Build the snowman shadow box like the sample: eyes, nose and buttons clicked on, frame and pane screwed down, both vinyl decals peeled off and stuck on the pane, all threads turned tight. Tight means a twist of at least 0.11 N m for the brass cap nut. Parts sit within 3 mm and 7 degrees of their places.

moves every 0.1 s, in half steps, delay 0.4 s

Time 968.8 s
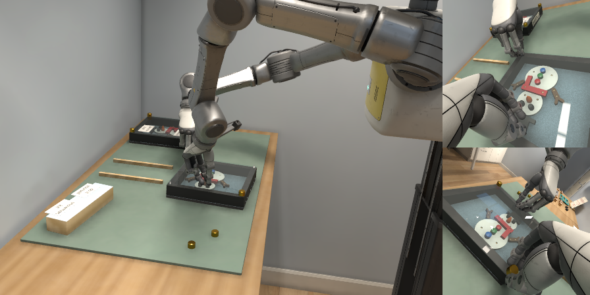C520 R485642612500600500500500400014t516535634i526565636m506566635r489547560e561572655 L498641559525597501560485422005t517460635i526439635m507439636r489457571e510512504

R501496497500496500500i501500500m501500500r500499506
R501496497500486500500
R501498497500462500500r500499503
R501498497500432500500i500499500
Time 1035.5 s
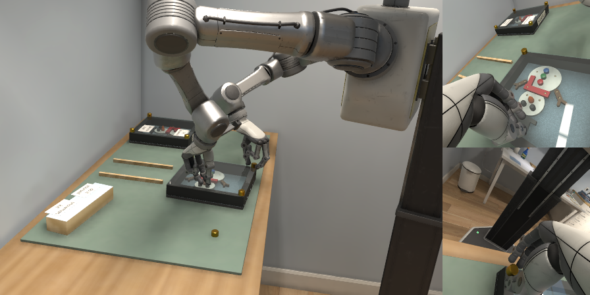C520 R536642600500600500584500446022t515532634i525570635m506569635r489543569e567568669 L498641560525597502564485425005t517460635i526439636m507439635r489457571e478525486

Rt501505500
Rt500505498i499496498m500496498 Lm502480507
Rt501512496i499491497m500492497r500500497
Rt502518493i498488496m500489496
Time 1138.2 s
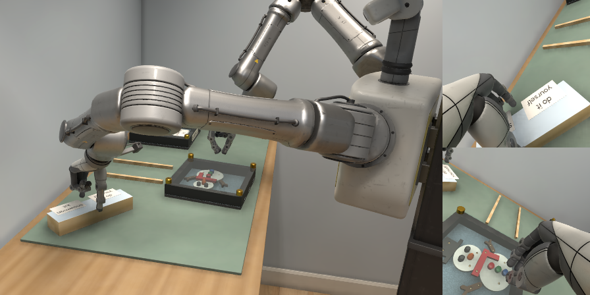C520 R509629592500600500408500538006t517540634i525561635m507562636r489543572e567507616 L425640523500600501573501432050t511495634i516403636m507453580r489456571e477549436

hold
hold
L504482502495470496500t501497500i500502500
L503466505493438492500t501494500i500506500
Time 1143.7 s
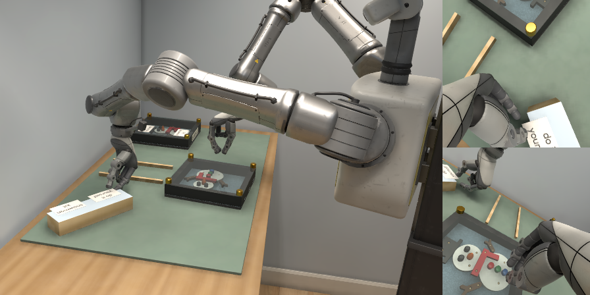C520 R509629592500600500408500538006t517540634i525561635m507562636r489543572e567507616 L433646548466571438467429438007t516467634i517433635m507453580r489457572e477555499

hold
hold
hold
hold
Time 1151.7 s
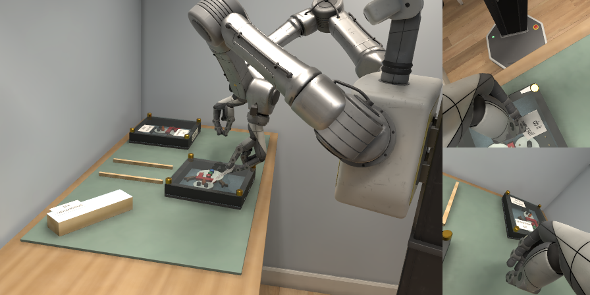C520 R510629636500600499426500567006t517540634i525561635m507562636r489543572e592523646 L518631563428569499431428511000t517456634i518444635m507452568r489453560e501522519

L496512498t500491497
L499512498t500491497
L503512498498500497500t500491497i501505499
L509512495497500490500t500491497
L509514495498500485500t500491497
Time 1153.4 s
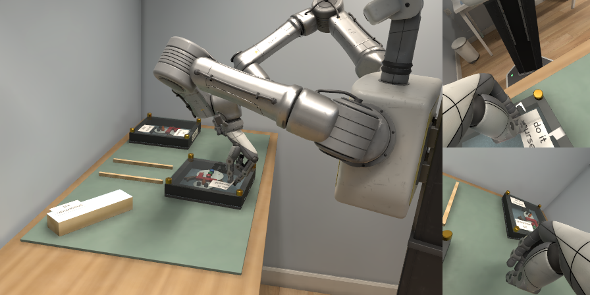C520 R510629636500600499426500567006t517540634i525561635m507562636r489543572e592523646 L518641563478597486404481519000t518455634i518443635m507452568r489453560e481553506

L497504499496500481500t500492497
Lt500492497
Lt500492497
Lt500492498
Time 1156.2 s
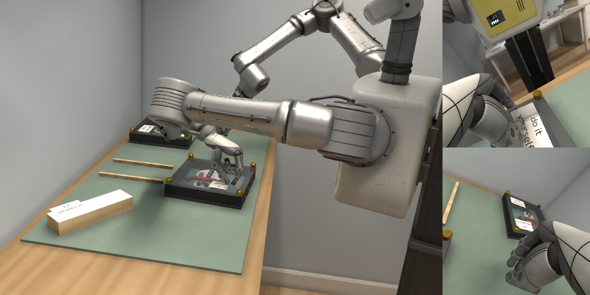C520 R510629636500600499426500567006t517540634i525561635m507562636r489543572e592523646 L516643563513597478403517519000t518456629i518433634m507453578r489456571e479570504

L502508496t494535502i500504500
Li501509500
Lt495528501
Li501504500
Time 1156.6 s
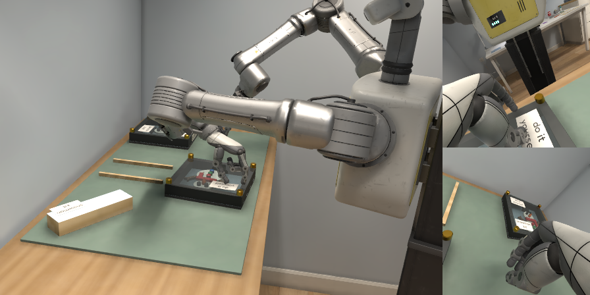C520 R511629636500600499426500567006t517540634i525561635m507562636r489543572e592523646 L518641563513597478403517519021t515470632i515412636m507453580r489457571e479569504

Lt495528501
hold
L495512496i500501500
L495504496
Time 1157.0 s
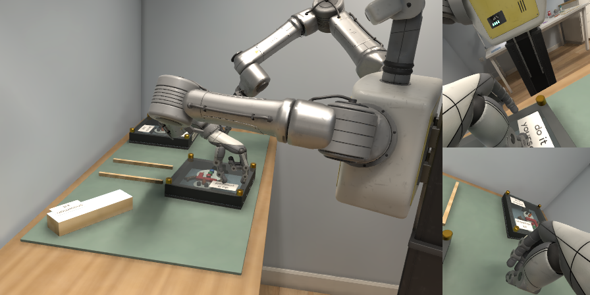C520 R511629636500600499426500567006t517540634i525561635m507562636r489543572e592524646 L518641563513597478403517519022t514475633i516420636m507453580r489457571e479569504

L506502487t496526500
L528502472t497520499
L541506467t498511499
L538508473t500499500
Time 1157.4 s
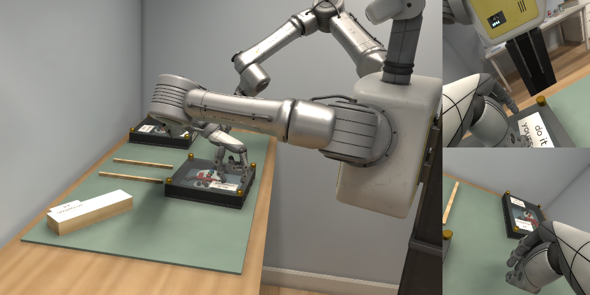C520 R511629636500600499426500567006t517540634i525561635m507562636r489543572e592524646 L518640563512597478403516519029t513483635i517421636m507453580r489457571e479568504

L526512485t502487501
L512514493t503479502
L501516497t504472502
L487516501t505468501
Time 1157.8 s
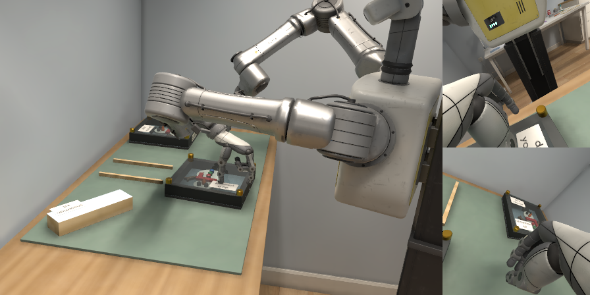C520 R510629636500600499426500567006t517540634i525561635m507562636r489543572e592523646 L524640559511597479403515519053t509507633i517421636m507453580r489457571e477567501

L476514502t506465499
L469514502t506465497
L467514503t505474496
L465508504t502487498
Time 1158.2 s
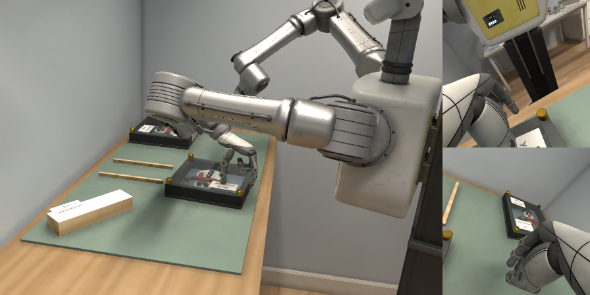C520 R510629636500600499426500567006t517540634i525561635m507562636r489543572e592523647 L523640559510597480403514519045t510499634i517421636m507453580r489457571e477566501

L468502505t501497500
L470500504t499503502
L478496501t499507502
L489492497t498510503
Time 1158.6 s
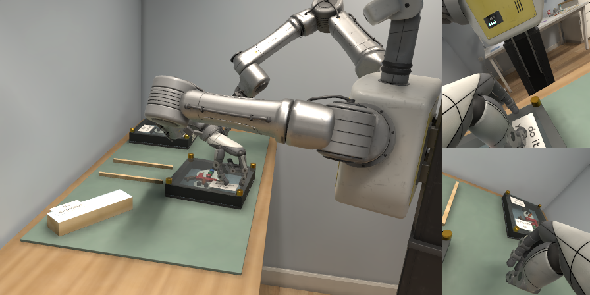C520 R510629636500600499426501567006t517540634i525561635m507562636r489543572e592524646 L516642561512597478403517519009t517462631i517421636m507453580r489457571e478569502

L514490485t498511502e497486495
L546492468t498510502
L566496462t499507501
L566500466
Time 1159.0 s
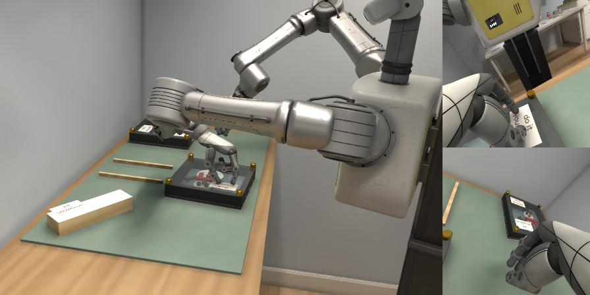C520 R510629636500600499426500567006t517540634i525561635m507562636r489543572e592523646 L511641562513597478403517519013t516467633i517421636m507453580r489457571e478569502

L547506477
L521510488
L498512497
L482512501t501496500
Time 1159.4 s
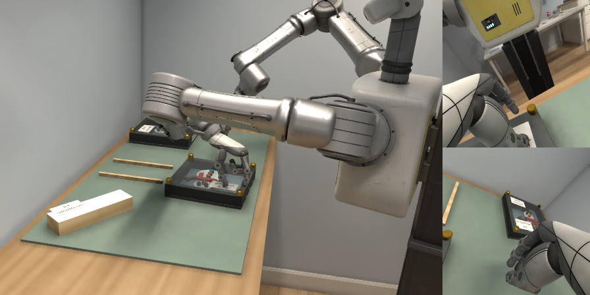C520 R510629636500600499426500567006t517540634i525561635m507562636r489543572e592523647 L522640555512597478403516519024t514477634i517421636m507453580r489457571e476566498

L471512503t500498500
L464510505
L459506505t499508501
L460506507t498512502
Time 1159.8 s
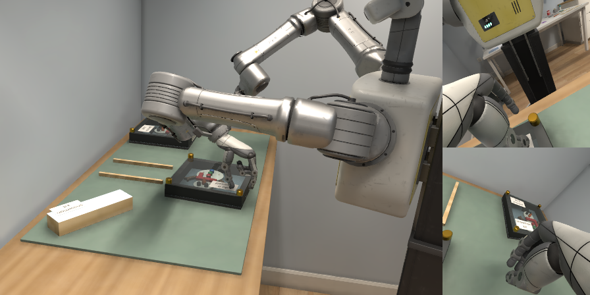C520 R510629636500600499426500567006t517540634i525561635m507562636r489543572e592523647 L523641555512597478403516519020t515473634i517421636m507453580r489457571e476566498

L463506508t498513502
L465504507t497515502
L473506504t497517502
L487506501t497517502
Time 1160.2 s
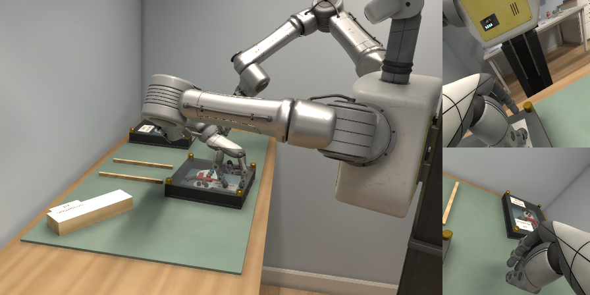C520 R510629636500600499426500567006t517540634i525561635m507562636r489543572e592523646 L515641556513597478403517519014t516468632i517421636m507453580r489457571e476568498

Lt497518502
Lt497518502
Lt497518502
L496506498t499504502i499504500
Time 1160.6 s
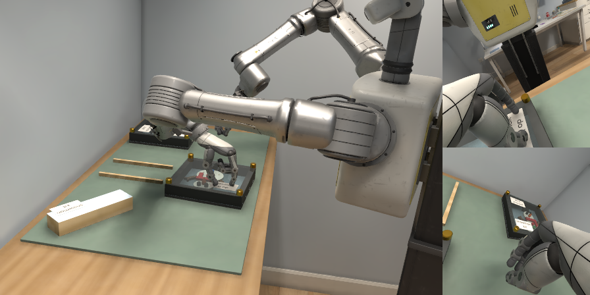C520 R511629636500600499426500567006t517540634i525561635m507562636r489543572e592523646 L510641558513597478403517519017t515471633i517421636m507453580r489457571e477568499

L496502498t500497501i499508500
L496494498t500498501i500506500
L498484497t500496500i500507500
L502468496t500499499i500503499
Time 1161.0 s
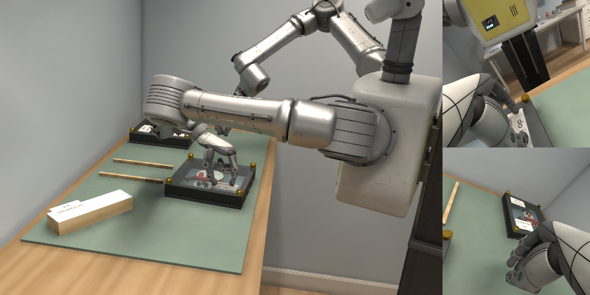C520 R511629636500600499426500567006t517540634i525561635m507562636r489543572e592523647 L510641558512597478403517519019t515473634i516422636m507453580r489457571e477568499

L502454496t501487496i502514496m500500498r500500499
L492448493501498502500t500499500i500503500m500499500r500500501
L475450489501492506500t500499500i500502500r500499500
L452454482504484511500t501486496i502514495m500500499r500500498
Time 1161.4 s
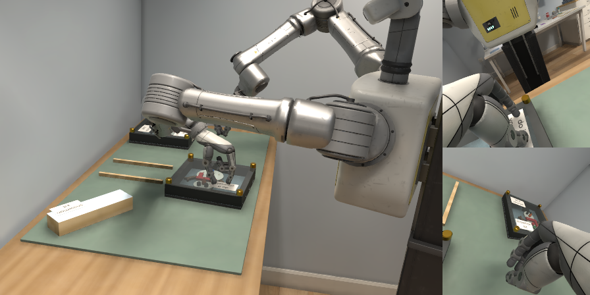C520 R510629636500600499426501567006t517540634i525561635m507562636r489543572e592523647 L509638558513597478403517519011t515469634i516430636m507453580r489457571e476566498

L427462473507478517500t500502501i500498501m500500501r499500500
L404472466506470522500t499498500i500501500m500501500r500501500
L390480462505464529500t498508503i498489503m500500501r500500501
L385486461503460533500e498460441
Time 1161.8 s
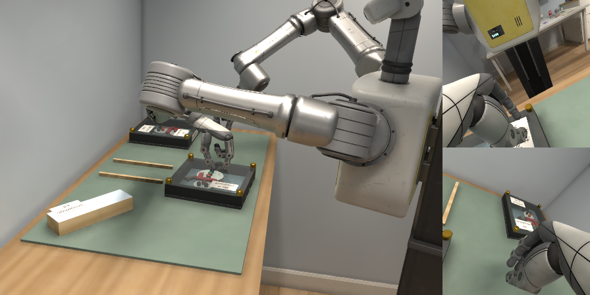C520 R510629636500600499426501567006t517540634i525561635m507562636r489543572e592523647 L504627556509598480401512513002t516463633i517438634m507453580r489456571e475558492

L383490462502458536500
L384498464499456538500
L383504466495454540500
L383512466490454538500
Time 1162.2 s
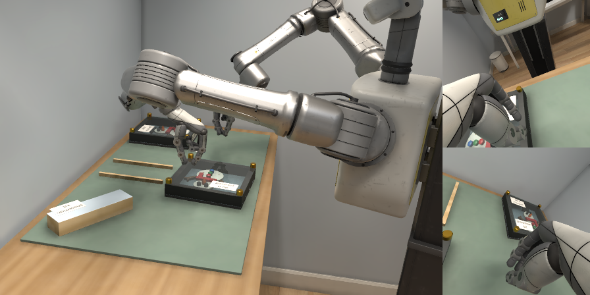C520 R510629636500600499426500567006t517540634i525561635m507562636r489543572e592523647 L480622549493599484401491487005t516465634i517434635m507453580r489457571e473549477

L381516467487454538500
L385524470486456536500
L389534472482458533500
L397544474482462529500
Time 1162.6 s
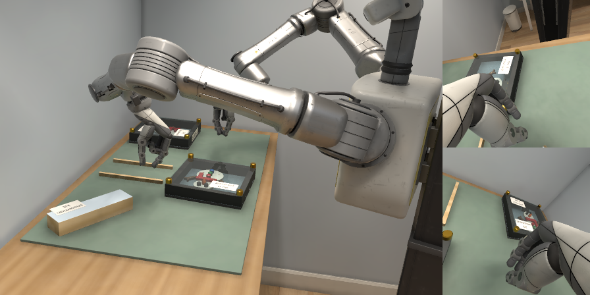C520 R510629636500600499426500567006t517540634i525561635m507562636r489543572e592523646 L452623541473593474418464455007t516466635i517433635m507453580r489457571e474544470

L411552478484468523500
L430556483486474520500
L455560489487482514500
L475554494492488510500
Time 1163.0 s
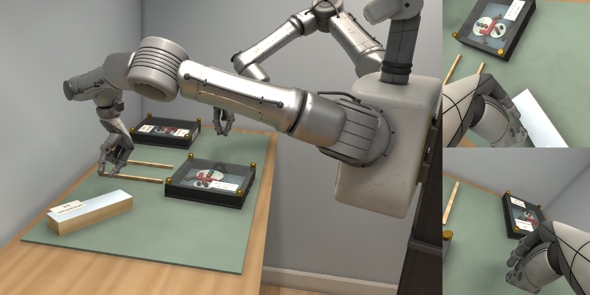C520 R510629636500600499426500567006t517540634i525561635m507562636r489543572e592523646 L427630533465581453447441439007t516466635i517433635m507453580r489457571e474548477

L490544499495492507500
L500530500496496505500
hold
L504502500
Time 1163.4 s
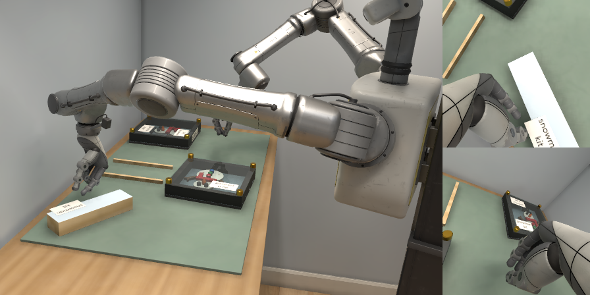C520 R510629636500600499426500567006t517540634i525561635m507562636r489543572e592523646 L415642530466573440463431437007t516466635i517433635m507453580r489457571e473559487

L502498499501500502500
hold
hold
hold
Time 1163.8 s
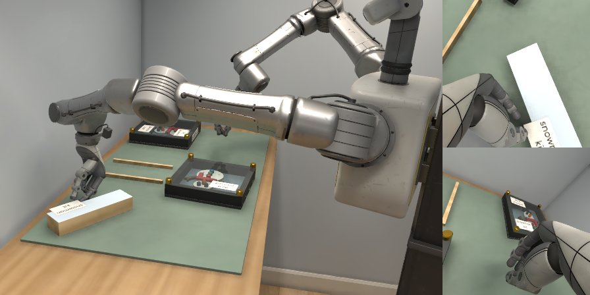C520 R510629636500600499426500567006t517540634i525561635m507562636r489543572e592523646 L414646530466571438466429438007t516466635i517433635m507453580r489457571e474562489

L504498500
L506498499
hold
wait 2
L500498488
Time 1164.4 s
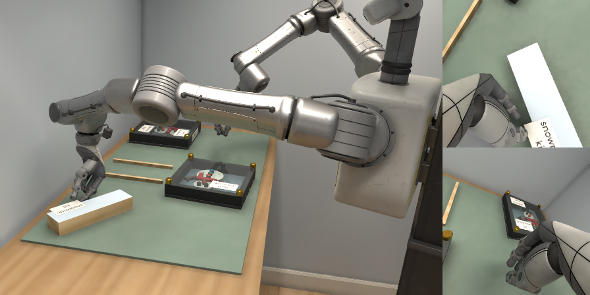C520 R510629636500600499426500567006t517540634i525561635m507562636r489543572e592523646 L414646530466571438466429438007t516466635i517433635m507453580r489457571e474562489

L500498479
L499498475
L500498479
L500498484
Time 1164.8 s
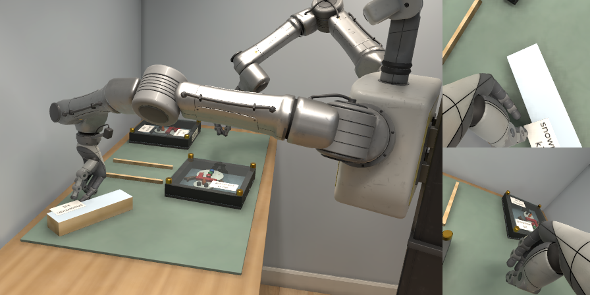C520 R510629636500600499426500567006t517540634i525561635m507562636r489543572e592523646 L414646529466571438466429438007t516466635i517433635m507453580r489457571e474562488

L500498488
hold
hold
L503498498
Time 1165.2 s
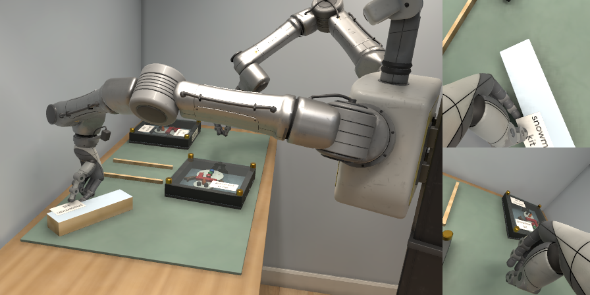C520 R510629636500600499426500567006t517540634i525561635m507562636r489543572e592523646 L414646525466571438466429438007t516466635i517433635m507453580r489457571e473560485

hold
Lt501496500i500501500
Lt501493500i500504500
hold
Lt501494500i501504500
Lt500498499i500505500
Lt500500499
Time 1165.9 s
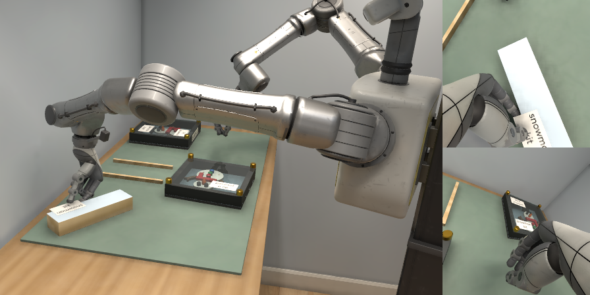C520 R510629636500600499426500567006t517540634i525561635m507562636r489543572e592523646 L413646525466571438466429438005t516464635i517433635m507453580r489457571e473560484

Li501506500
Lt500497499i500503499
Lt501492498i501506497m500500498r500500499
Lt501489497i501508497m500500496r500500497
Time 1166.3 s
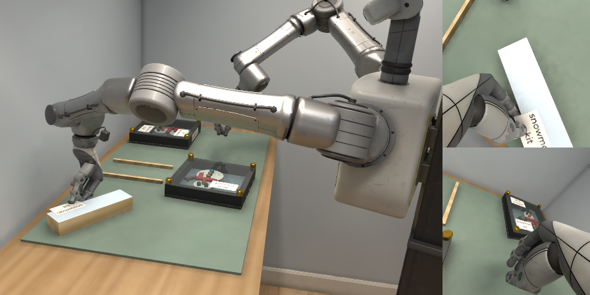C520 R510629636500600499426500567006t517540634i525561635m507562636r489543572e592523646 L414646525466571438466429438000t517460635i517436636m507453580r489457571e473560484

Lt501490497
Lt501492498i501504499m500500497r500500497
Lt501493498m500500497r500500497
Lt501491497i501504498m500500497r500500497
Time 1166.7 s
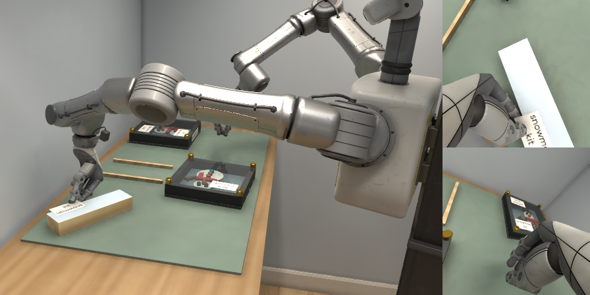C520 R510629636500600499426500567006t517540634i525561635m507562636r489543572e592523646 L413646525466571438466429438000t517459634i518440635m507453579r489457570e473560484

Lt501491497m500500497r500500497
Lt501492498m500500497r500499497
L503498498m500500497r500499497
L503496498t501493498m500500497r500499497
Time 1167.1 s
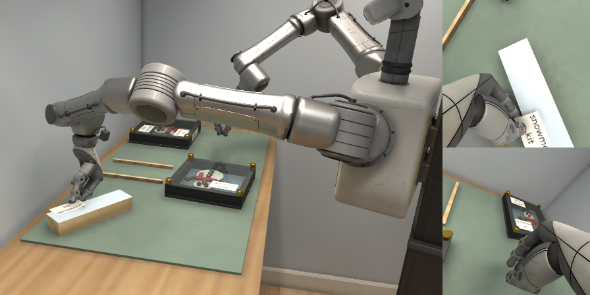C520 R510629636500600499426500567006t517540634i525561635m507562636r489543572e592523646 L413646525466571438466429438000t517458634i518441635m507453575r489457566e473560484

L503492498m500500497r500499498
L502490496t501492497m500499497
L502488496r500498499
L502486496t501493498
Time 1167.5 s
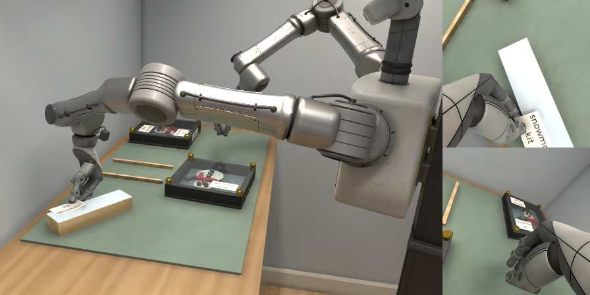C520 R510629636500600499426500567006t517540634i525561635m507562636r489543572e592523646 L413646524466571438466429438000t517458634i518442634m507452571r489456563e473560484

L501486497t500495498i500505499
L500484496
L500484496
L500482496t500496499i501506498
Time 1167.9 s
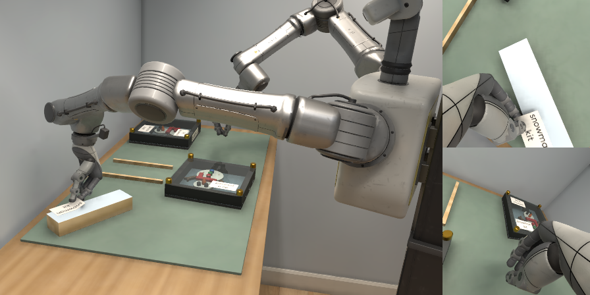C520 R510629636500600499426500567006t517540634i525561635m507562636r489543572e592523646 L413644524466571438466429438000t518455633i518442634m507451568r489454561e473559483

L498482497t500496499
L498480497t500496499
L500480493
L500478493t500496499
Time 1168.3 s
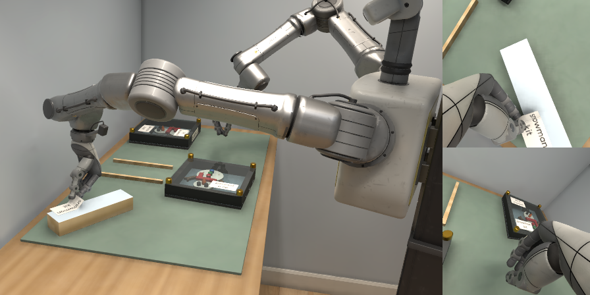C520 R510629636500600499426500567006t517540634i525561635m507562636r489543572e592523646 L413641523466571438466429438000t518455633i518441635m507451568r489453560e473557483

L499476494
L498474497t500495499
L501470497
L502468496
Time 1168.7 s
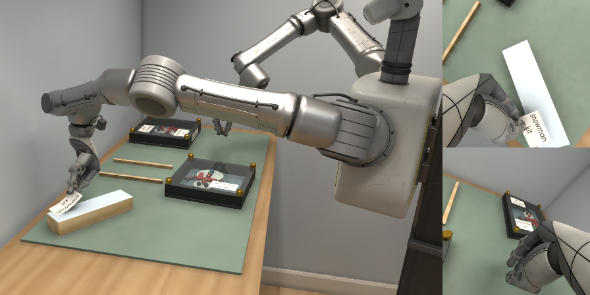C520 R510629636500600499426500567006t517540634i525561635m507562636r489543572e592523646 L412637523466571438466429438000t518455633i518442635m507451568r489453560e473555482

L502478496
hold
hold
hold
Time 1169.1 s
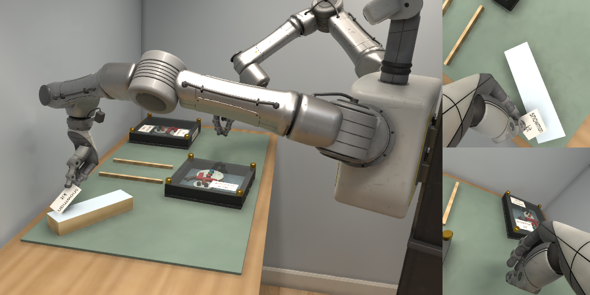C520 R510629636500600499426500567006t517540634i525561635m507562636r489543572e592523646 L411631522466571438466429438000t518454633i518442635m507451568r489453560e473552481

R503498521500504500500 L516484507499502498500
R504498546500508500500e517520518 L533472518499506498500e507474512
R506498566500510500500e527532526 L556470532497512499500
R508500581501512502500 L575474544497516499500
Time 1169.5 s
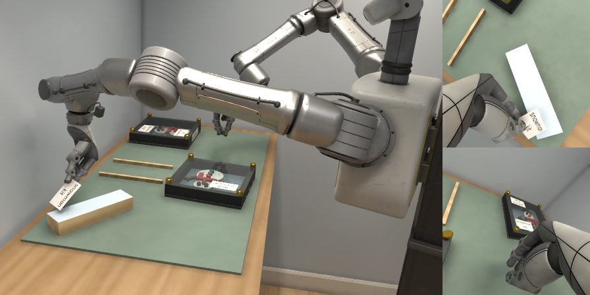C520 R510629636500600499426500567006t517540634i525561635m507562636r489543572e592523646 L411630522466571438466429438000t518454634i518442635m507451568r489453560e473551481

R507500591501516502500 L591480556499520498500
R506498594500518500500 L604484562498526497500
R506498587502516499500 L610488566497530495500
R504496579503514501500 L611490567495532496500
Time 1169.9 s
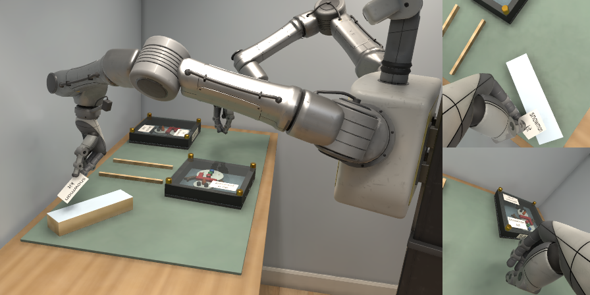C520 R511629648500600499430501571006t517540634i525561635m507562636r489543572e598528651 L420625528462570440462429441000t518454634i518442635m507451568r489453560e476542482

R504498567501512502500 L613492566495532496500
R504496555501510502500 L613494566495534496500
R504496542e491508501 L613496566495536496500
R502496531503504501500 L613498566495536496500
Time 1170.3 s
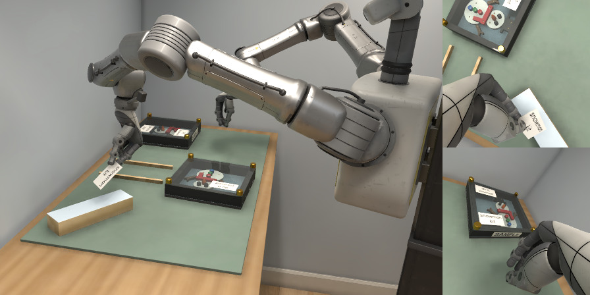C520 R512629668501600500439501579006t517540634i525561635m507562636r489543572e601532653 L442622542451570447449428452000t518454634i518442635m507451568r489453560e480534488

R499496514 L612500565496536498500
L612502565495536499500e540496576
R502498496500500500500 L610504566495536499500t500495498i501507498e546498579
L610506566495534499500
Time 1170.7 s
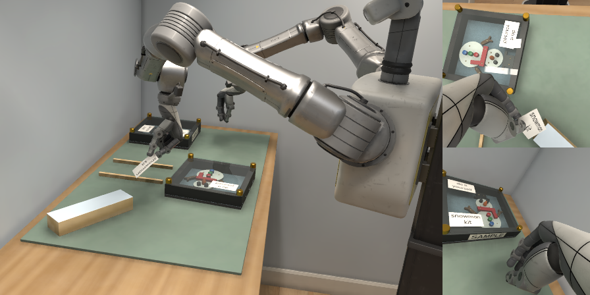C520 R512629680500600500444500583006t517540634i525561635m507562636r489543572e602533654 L466621558440569459437428471000t518454634i518442635m507451568r489453560e486530500

L609506564496532498500
L608510562497532499500
L601512559497528499500
L595516556497524499500
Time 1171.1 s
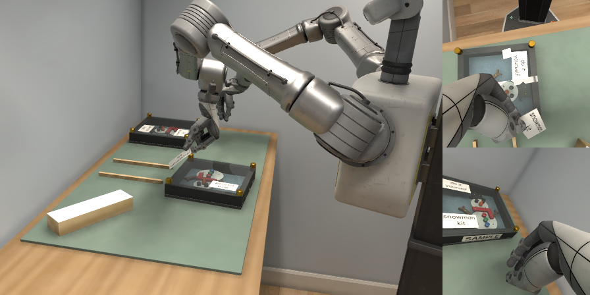C520 R512629681500600500445500583006t517540634i525561635m507562636r489543572e602533654 L490622574431568474432427492000t518454633i518442635m507451568r489453560e496528518

L581520548498520501500
L566520538498516501500
L547522526500512500500
L532524516500508500500e516534523
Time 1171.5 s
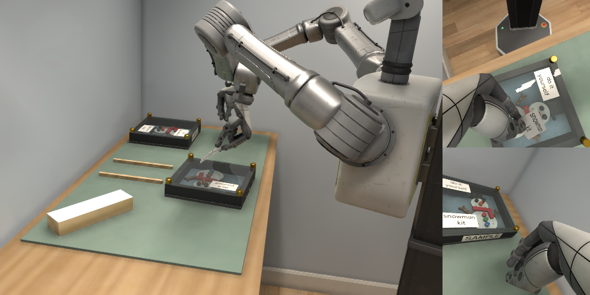C520 R512629681500600500445500583006t517540634i525561635m507562636r489543572e602533654 L513624589427567488432428510000t518455633i518442635m507451568r489453560e509532533

L516518507500506500500e501534513
Le492522502
L501500497
hold
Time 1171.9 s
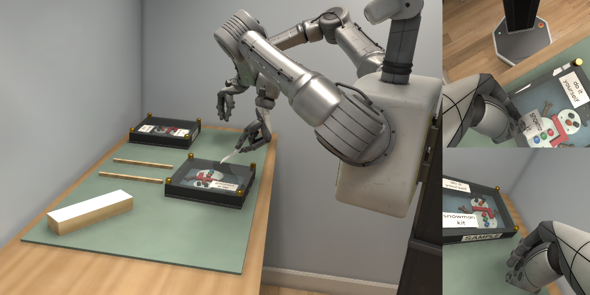C520 R512629681500600500445500583006t517540634i525561635m507562636r489543572e602533654 L526630597426567495434427519000t518455633i518442635m507451568r489453560e516538542

hold
hold
hold
hold
